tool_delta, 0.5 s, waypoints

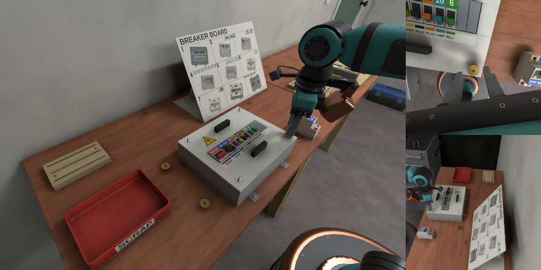R 263 352 450, 0 100 1, 38 0 92, 37. Base. Camera 460, 2 66 75, 100 -3 0

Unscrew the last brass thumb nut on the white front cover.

R499500524501500502500 B500500500
